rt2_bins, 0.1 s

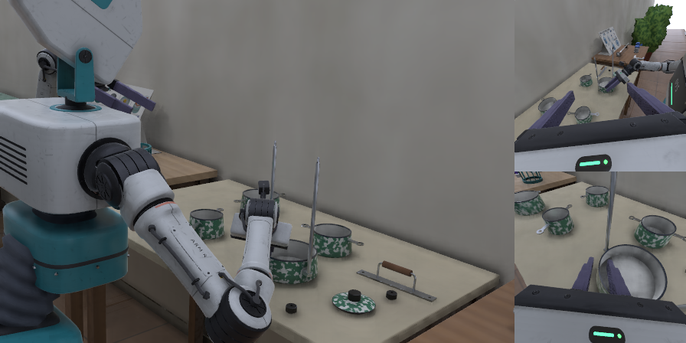R 464 -156 50, 56 56 -61, 64 -76 -11, 32. L 309 151 357, 50 -77 -39, -83 -56 4, 128. Base. Camera -464 -1113 588, 66 70 -25, 74 -67 6

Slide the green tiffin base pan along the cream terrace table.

0 128 128 128 128 128 128 191 128 128 128 128 128 128 0 128 128 128
